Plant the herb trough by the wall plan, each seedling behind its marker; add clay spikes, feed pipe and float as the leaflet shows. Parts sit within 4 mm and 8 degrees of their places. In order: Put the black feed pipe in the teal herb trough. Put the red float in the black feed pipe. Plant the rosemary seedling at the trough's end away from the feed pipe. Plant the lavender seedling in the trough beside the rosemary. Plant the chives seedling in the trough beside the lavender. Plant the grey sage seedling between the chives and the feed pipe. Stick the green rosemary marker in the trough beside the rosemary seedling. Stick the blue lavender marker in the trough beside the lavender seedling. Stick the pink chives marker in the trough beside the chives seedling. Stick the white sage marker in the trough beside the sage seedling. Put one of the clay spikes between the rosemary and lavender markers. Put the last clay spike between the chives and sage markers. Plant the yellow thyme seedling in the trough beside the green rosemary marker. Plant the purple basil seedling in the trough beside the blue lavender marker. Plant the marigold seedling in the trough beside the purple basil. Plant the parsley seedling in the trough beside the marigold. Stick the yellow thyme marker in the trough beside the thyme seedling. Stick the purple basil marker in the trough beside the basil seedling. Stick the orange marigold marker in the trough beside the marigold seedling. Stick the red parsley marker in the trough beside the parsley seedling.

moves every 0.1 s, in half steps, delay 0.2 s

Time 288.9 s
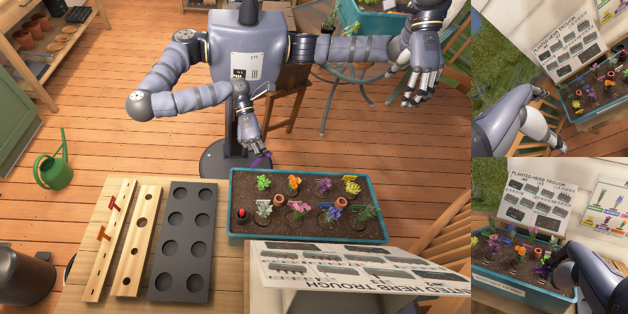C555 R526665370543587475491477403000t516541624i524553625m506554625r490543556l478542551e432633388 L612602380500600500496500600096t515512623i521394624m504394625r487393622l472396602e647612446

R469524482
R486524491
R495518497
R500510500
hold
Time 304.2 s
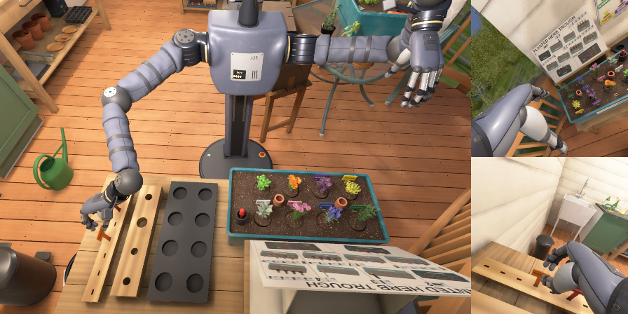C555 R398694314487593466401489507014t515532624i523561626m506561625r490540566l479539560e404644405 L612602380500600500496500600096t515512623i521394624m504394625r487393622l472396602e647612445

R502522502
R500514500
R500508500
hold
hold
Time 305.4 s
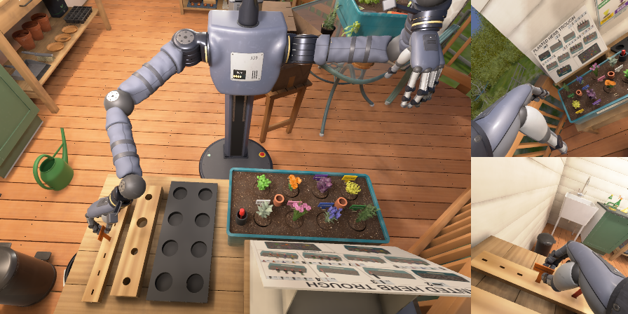C555 R398701314487593466401489507004t516537624i524556626m506557625r490540566l479539560e405648405 L612602380500600500496500600096t515512623i521394624m504394625r487393622l472396602e647612445

Rt501505498m500499499
Rt501510496i499496498m500498497r500500497l500500498
Rt501513494i498493497m499496496
Rt501512495m499495497r500500497l501500497
Rm499494498r500500497l501501497
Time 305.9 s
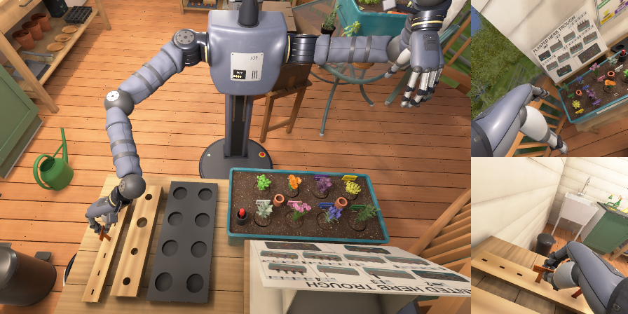C555 R398701314487593466401489507000t515539624i524552626m506554625r490540566l479539559e405648405 L612602380500600500496500600096t515512623i521394624m504394625r487393622l472396602e647612445

Rr500500497
Rt502512496r500500497l500500498
Rr500500497l500500498
hold
R500494500r500501497l500501498
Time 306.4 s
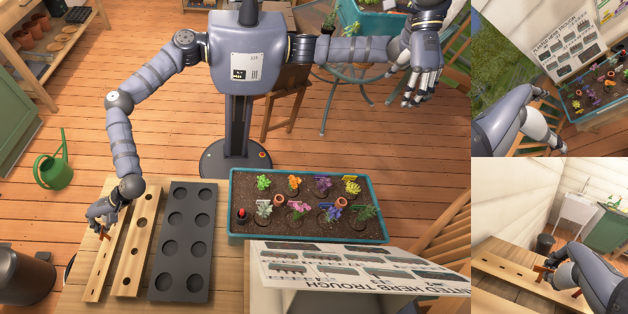C555 R398701314487593466401489507000t515539624i524552625m506553625r490540560l479540555e405648405 L612602380500600500496500600096t515512623i521394624m504394625r487393622l472396602e647612445

R500482500
R500466500
R502452502r499501499l500501498
R513440505500498500500
R529434510500494500500
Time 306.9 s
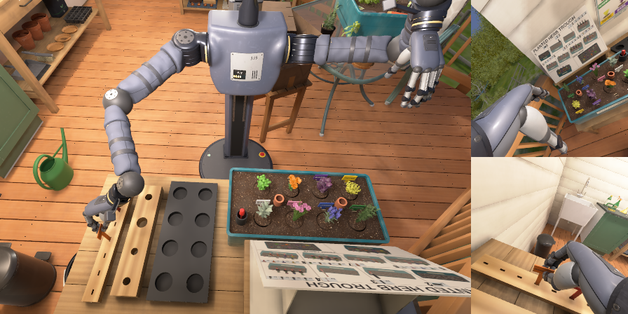C555 R398697314487593466401489507000t515539624i524552625m506553625r491541557l479541553e405646405 L612602380500600500496500600096t515512623i521394624m504394625r487393622l472396602e647612445

R549438518500490500500r500501499
R569444524498484502500
R584452526498476502500
R590460529498472502500e495486503
R595466530498472500500e500484498
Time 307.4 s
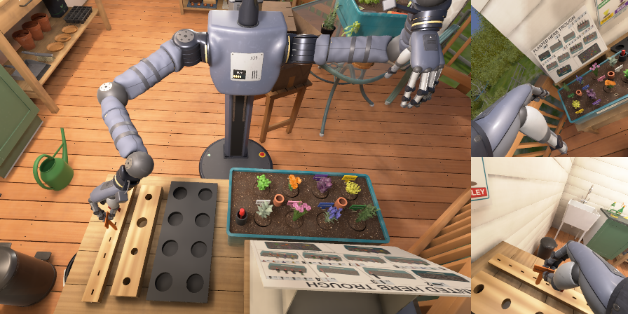C555 R411679319490593464401488497000t515539624i524552625m506553625r490542556l478541551e402641407 L612602380500600500496500600096t515512623i521394624m504394625r487393622l472396602e647612445

R597472532498470500500e503488495
R599474531500470502500e507494492
R599476531500470502500e513494487
R597476532498470502500e517494484
R597474532498470500500e522496481
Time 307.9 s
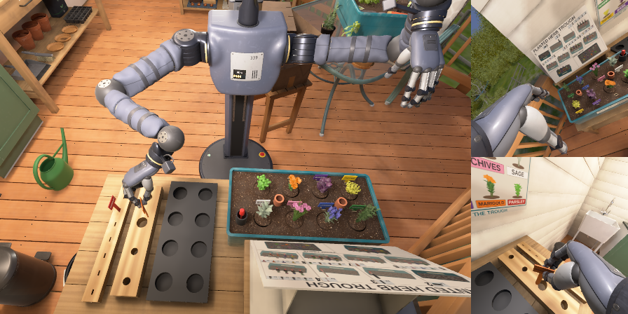C555 R438671327498592461406485470000t515539624i524552625m506553625r490542556l478541551e402638406 L612602380500600500496500600096t515512623i521394624m504394625r487393622l472396602e647612446

R597474532498470500500e526492478
R597476532498470502500e531492475
R597476532500470502500e537488471
R599474531500470502500 Le501498504
R597474532498470502500
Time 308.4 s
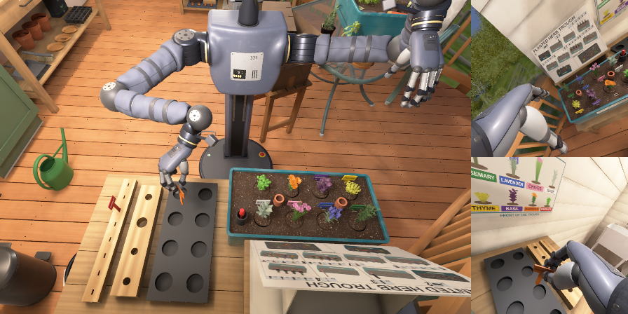C555 R465664336508591460418483445000t515539624i524552625m506553625r490542556l478541551e408636401 L612602380500600500496500600096t515512623i521394624m504394625r487393622l472396602e647612446

R597472532498472500500
R597476532498470500500
R597474530498470500500e551474472
R597474530498470502500e552456476
R597474532498470502500e554462478
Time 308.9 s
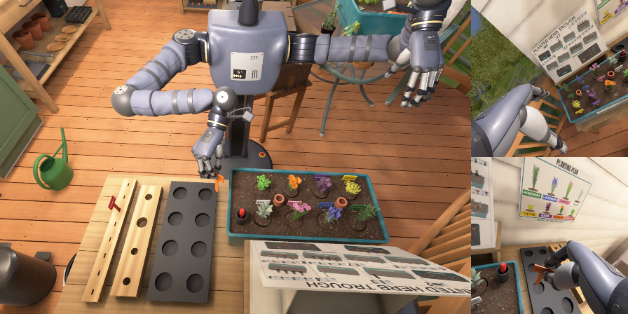C555 R492657344517591462437481425000t515539624i524552625m506553625r490542556l478541551e420633393 L612602380500600500496500600096t515512623i521394624m504394625r487393622l472396602e647611446

R597474532498470500500e557480479
R597474532498470500500e564482482
R597478532498470502500e564484484
R599480529498470502500e569484487
R597486530498472500500e565488490
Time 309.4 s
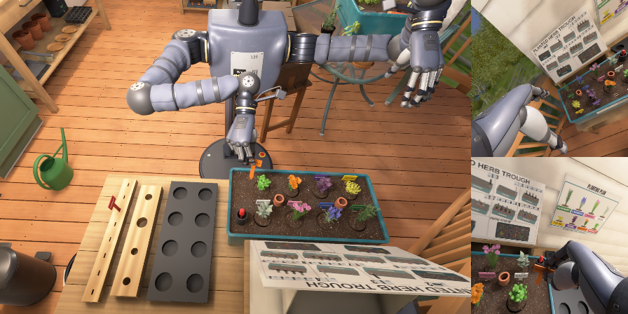C555 R519650353525591466461478411000t515539624i524552625m506553625r490542556l478541551e436625387 L612602380500600500496500600096t515512623i521394624m504394625r487393622l472396602e647611446

R590496529498474500500e562496492
R579508525498476500500e552504495
R568520522500480500500e544508496
R557534518500484500500
R544546515498488500500
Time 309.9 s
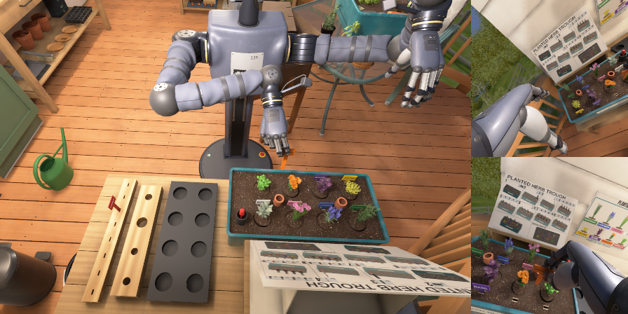C555 R542648360531591471482476405000t515539624i524552625m506553625r490542556l478541551e453622384 L612602380500600500496500600096t515512623i521394624m504394625r487393622l472396602e647612446

R529552510500492500500
R517552504500494500500
R507544503
R500530502e500512500
R500518502500500498500e500502500
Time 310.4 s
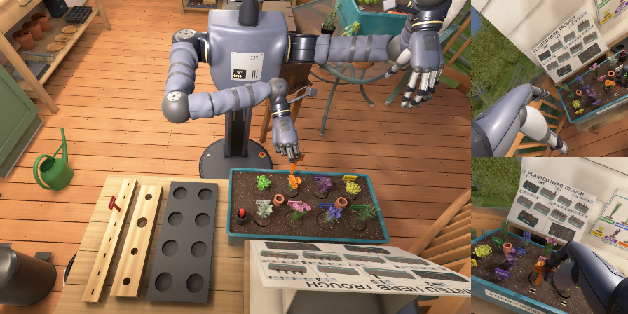C555 R554662364533591475493476403000t515539624i524552625m506553625r490542556l478541551e460629383 L612602380500600500496500600096t515512623i521394624m504394625r487393622l472396602e647611446

R500506500e498500500
Re500500500
hold
hold
hold
R500506500502500500500
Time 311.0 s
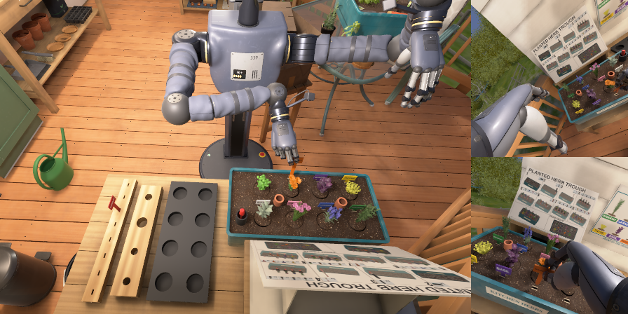C555 R554665364533591475493476403000t515539624i524552625m506553625r490542556l478541551e460631383 L612602380500600500496500600096t515512623i521394624m504394625r487393622l472396602e647612446

R500514502
R500518502502500502500
R500518502
R500514500
R500508500
R500506498
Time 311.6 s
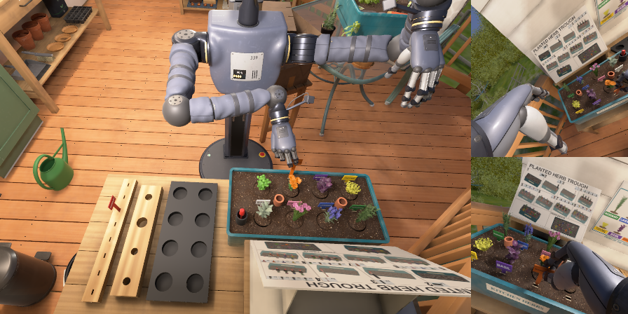C555 R554669364533591476493477403000t515539624i524552625m506553625r490542556l478541551e461633383 L612602380500600500496500600096t515512623i521394624m504394625r487393622l472396602e647612446

R499506496
R498508498
R498508498t503512496i498492497m500495497r500501500
R500504500
hold
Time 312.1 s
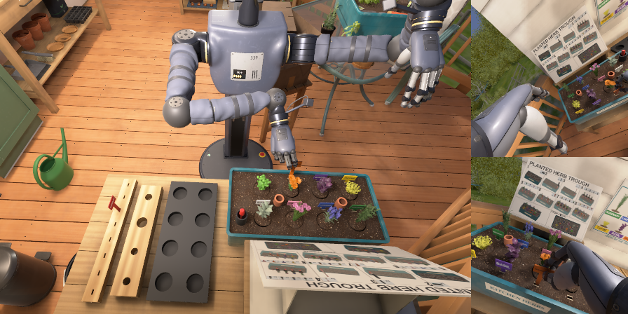C555 R554671363533591476493477403000t515539624i524552625m506553625r490542556l478541551e460634384 L612602380500600500496500600096t515512623i521394624m504394625r487393622l472396602e647612446

hold
hold
R500506498
R499514496
R499524494498500498500
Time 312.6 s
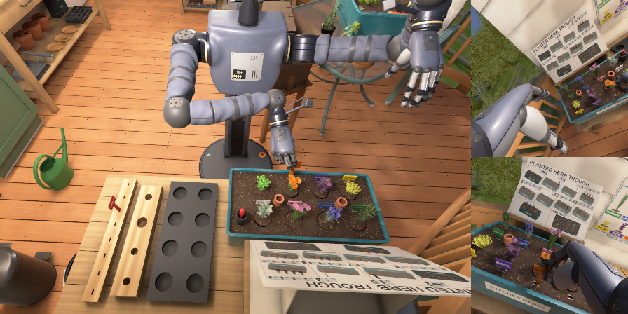C555 R554671363533591476493477403000t515539624i524551625m506553624r490543556l478541551e460635384 L612602380500600500496500600096t515512623i521394624m504394625r487393622l472396602e647612446

R498530492496502499500
R498532492492502500500
R501534494492504500500e511510502
R501534496494504501500e511512502
R500528498494502501500e502516502
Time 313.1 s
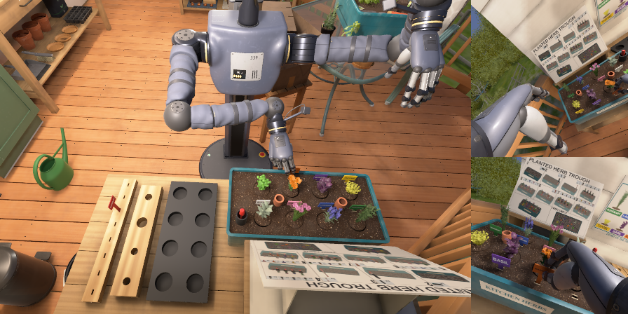C555 R554678362533590473492474404000t516539624i524552625m506553624r490543556l478541551e460639384 L612602380500600500496500600096t515512623i521394624m504394625r487393622l472396602e647612446

R500520498e502512502
R500512498
hold
hold
R500500500
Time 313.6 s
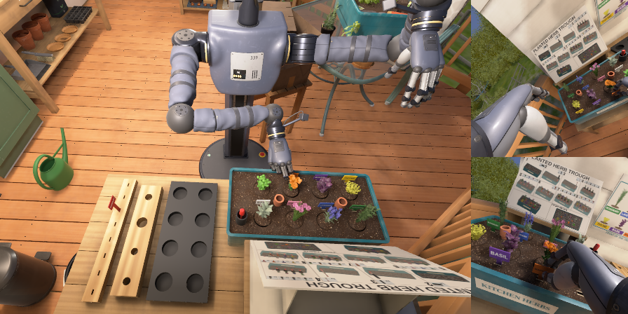C555 R554685361532589469490470405000t516539624i524552625m506553624r490543556l478541551e462641384 L612602380500600500496500600096t515512623i521394624m504394625r487393622l472396602e647612446

hold
Rt501510497i498494498m500497499
Rt500503499i499498499m500499499
Rt500499500i500501500m500501500
Rt500498500i500502500m500502500
Rt500497500i500503500m500503500
Rt500496500i500504500m500504500
Rt500494500i500507500m500505500r500498503l500500503
Rt500497500r500499503l500499503
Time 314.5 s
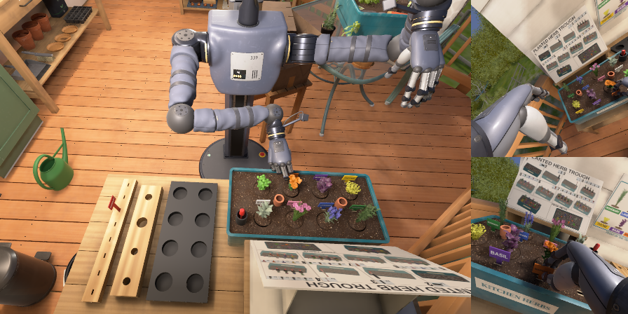C555 R554685361532589469490470405003t515537624i524554626m506555625r490543556l478541551e462642384 L612602380500600500496500600096t515512623i521394624m504394625r487393622l472396602e647612446

Rm500503500r500498507l501498506
Rr500500504l500499503
R498498500r500500504
R495490503r500500502l500500502
R489478505
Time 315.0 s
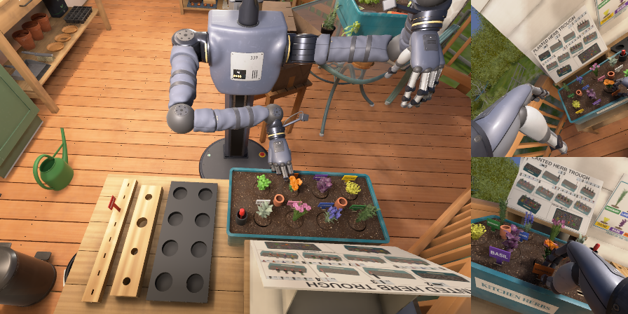C555 R554685361532589469490470405013t515533624i524561626m506561625r490541561l479540555e462642384 L612602380500600500496500600096t515512623i521394624m504394625r487393622l472396602e647612446

R485460505r500500502
R480446504r500499501l500500502e481466496
R477436499500502500500r500499501
R475434491500506500500r500499501
R461448482502512498500
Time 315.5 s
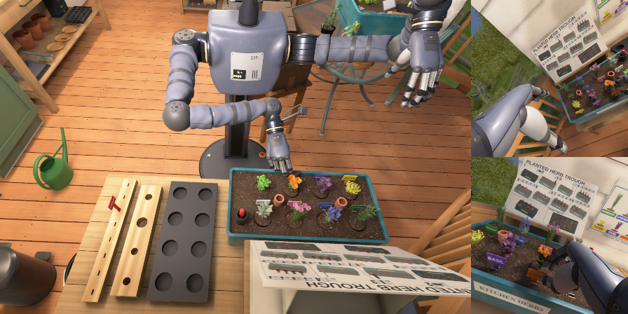C555 R551677362532589469490470405014t515533624i524561626m506561625r490541565l478540558e459637384 L612602380500600500496500600096t515512623i521394624m504394625r487393622l472396602e647612446

R443466476502516498500l501499500e457480501
R425488468502522498500e446494504
R412502462501528496500e442502507
R405514462501530496500
R403516460501532496500
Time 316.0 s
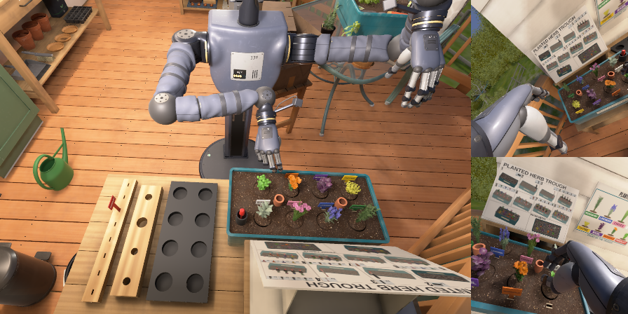C555 R538665356530589465478471407014t515533624i524561626m506561625r490540566l479539560e449631384 L612602380500600500496500600096t515512623i521394624m504394625r487393622l472396602e647611446

R401516463501534496500e442512515
R400516467501534496500e440508517
R397516472501532496500e441510521
R398518474501532496500e440510524
R398518474501534496500
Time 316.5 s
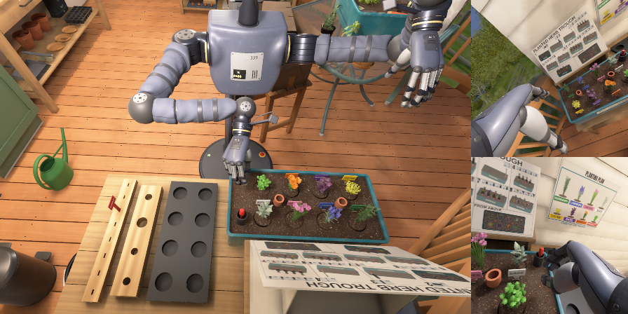C555 R511669346522588458449474418014t515533624i524561626m506561625r490540566l479539559e432635388 L612602380500600500496500600096t515512623i521394624m504394625r487393622l472396602e647611446

R396518476501534496500
R395516480501532496500e447510530
R396516484501532496500e450506532
R395516489501534496500e456502530
R395518491501534496500
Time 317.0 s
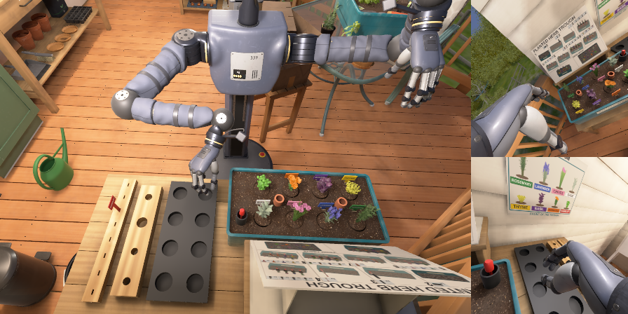C555 R482674339513588454426478437014t515533624i524561626m506561625r490540566l479539559e416638395 L612602380500600500496500600096t515512623i521394624m504394625r487393622l472396602e647612446

R396518493501532496500
R394516495503532495500
R393516499503534495500e461500535
R394516501501534496500e465498535
R394516503502532498500e465500536
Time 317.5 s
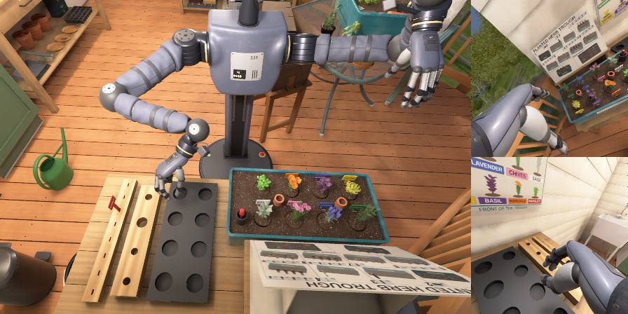C555 R452678336502588453409483463014t515533624i524561626m506561625r490540566l479539559e403640405 L612602380500600500496500600096t515512623i521394624m504394625r487393622l472396602e647611446

R395516507501532496500e466498538
R396516511501532496500
R398516512501532496500
R405514513502526498500
R413514513502520498500
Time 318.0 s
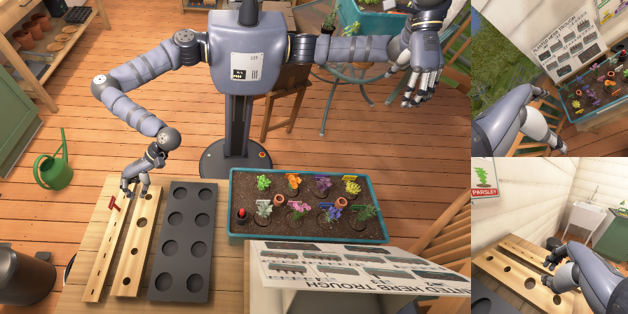C555 R423683338492589455401487492014t515533624i524561626m506561625r490540566l479539559e393640416 L612602380500600500496500600096t515512623i521394624m504394625r487393622l472396602e647612446

R429514512500512498500
R446514508500506500500
R468516505e491494514
R486514503
R496508501
